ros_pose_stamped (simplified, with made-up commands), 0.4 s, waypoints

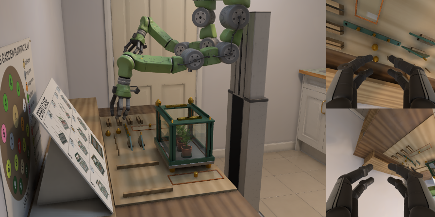R 500 -351 327, 49 41 -77, -64 77 0, 32, tips 18 -24 146, 18 25 147, -18 24 147, -18 -24 147. L 644 182 111, 21 4 -98, -30 95 -2, 34, tips 18 25 146, 18 -25 147, -18 -25 147, -18 25 147. Base. Camera 787 1635 550, -23 -93 -27, -97 24 -1
right_pose: {position: {x: 0.4997, y: -0.3510, z: 0.3269}, orientation: {x: -0.320, y: 0.884, z: 0.115, w: 0.321}}
right_gripper: {position: 0.0325}
right_thumb: {thumb_x: 0.0184, thumb_y: -0.0239, thumb_z: 0.1464}
right_index: {index_x: 0.0184, index_y: 0.0245, index_z: 0.1469}
right_middle: {middle_x: -0.0184, middle_y: 0.0244, middle_z: 0.1465}
right_ring: {ring_x: -0.0184, ring_y: -0.0243, ring_z: 0.1465}
left_pose: {position: {x: 0.6437, y: 0.1816, z: 0.1111}, orientation: {x: -0.152, y: 0.983, z: 0.005, w: 0.107}}
left_gripper: {position: 0.0344}
left_thumb: {thumb_x: 0.0184, thumb_y: 0.0250, thumb_z: 0.1464}
left_index: {index_x: 0.0184, index_y: -0.0254, index_z: 0.1465}
left_middle: {middle_x: -0.0184, middle_y: -0.0253, middle_z: 0.1469}
left_ring: {ring_x: -0.0184, ring_y: 0.0254, ring_z: 0.1465}
base: {forward: 0.0000, left: 0.0000, turn_left: 0.000}

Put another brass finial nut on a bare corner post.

right_pose: {position: {x: 0.4991, y: -0.3508, z: 0.3272}, orientation: {x: -0.321, y: 0.883, z: 0.115, w: 0.322}}
right_gripper: {position: 0.0327}
right_index: {index_x: 0.0184, index_y: 0.0246, index_z: 0.1470}
right_middle: {middle_x: -0.0184, middle_y: 0.0243, middle_z: 0.1466}
right_ring: {ring_x: -0.0184, ring_y: -0.0253, ring_z: 0.1469}
left_pose: {position: {x: 0.6621, y: 0.1609, z: 0.0709}, orientation: {x: -0.170, y: 0.980, z: 0.019, w: 0.103}}
left_gripper: {position: 0.0346}
left_thumb: {thumb_x: 0.0184, thumb_y: 0.0251, thumb_z: 0.1464}
left_index: {index_x: 0.0184, index_y: -0.0256, index_z: 0.1461}
left_middle: {middle_x: -0.0184, middle_y: -0.0256, middle_z: 0.1461}
left_ring: {ring_x: -0.0184, ring_y: 0.0252, ring_z: 0.1462}
base: {forward: 0.0000, left: -0.0001, turn_left: 0.000}
